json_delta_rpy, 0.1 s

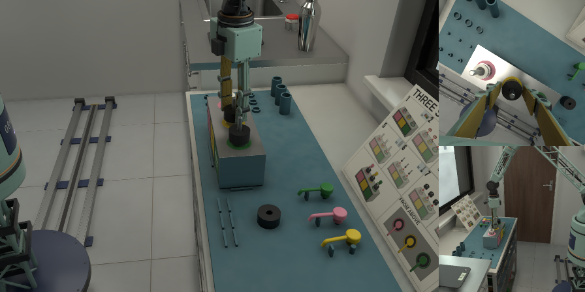R 750 -197 165, 0 0 -100, 21 -98 0, 65. Base. Camera 413 -1088 716, 26 77 -58, 95 -31 0

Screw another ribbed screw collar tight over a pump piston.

{"arm": {"rotation": {"roll": -0.2, "pitch": 0.0, "yaw": 8.4}}}
